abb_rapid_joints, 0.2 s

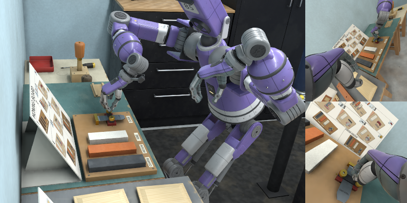R joints 134 36 -111 124 55 -83 109, 498 -96 79, 0 0 -100, 96 -27 0, 0, tips 15 44 122, 23 53 124, 6 54 123, -10 40 65. L joints 112 75 -31 91 109 -107 -23, 421 381 341, 0 0 -100, -65 76 0, 30, tips 15 -24 124, 21 -69 126, 4 -69 125, -12 -70 122. Torso joints 363. Base. Camera 1142 1139 834, -51 -73 -45, -85 53 9
T_ROB_R: MoveAbsJ [133.8,36.2,-110.6,123.6,54.7,-83.5,108.6], vmax, fine, tool0;
T_ROB_R: g_MoveTo 0.0;
T_ROB_R: Set_thumb [15.5,43.9,121.7];
T_ROB_R: Set_index [23.1,52.6,124.3];
T_ROB_R: Set_middle [6.2,53.7,123.5];
T_ROB_R: Set_ring [-9.9,40.1,64.7];
T_ROB_L: MoveAbsJ [112.0,74.7,-31.1,91.4,109.2,-107.1,-22.7], vmax, fine, tool0;
T_ROB_L: g_MoveTo 30.1;
T_ROB_L: Set_thumb [14.9,-23.9,124.3];
T_ROB_L: Set_index [20.9,-68.9,125.6];
T_ROB_L: Set_middle [4.1,-69.3,125.3];
T_ROB_L: Set_ring [-12.4,-69.5,121.7];
Set_torso [363.5];
Set_base [0.0,0.0,0.0];

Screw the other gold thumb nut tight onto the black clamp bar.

T_ROB_R: MoveAbsJ [133.7,36.4,-110.6,123.6,54.5,-83.1,108.2], vmax, fine, tool0;
T_ROB_R: g_MoveTo 1.2;
T_ROB_R: Set_thumb [15.4,37.3,124.2];
T_ROB_R: Set_index [24.1,56.2,125.3];
T_ROB_R: Set_middle [6.2,55.9,124.9];
T_ROB_R: Set_ring [-9.9,40.0,66.0];
T_ROB_L: g_MoveTo 30.2;
T_ROB_L: Set_thumb [15.0,-23.8,124.3];
T_ROB_L: Set_index [20.9,-69.0,125.7];
T_ROB_L: Set_middle [4.1,-69.3,125.4];
T_ROB_L: Set_ring [-12.4,-69.6,121.7];
Set_base [-0.1,0.2,0.0];
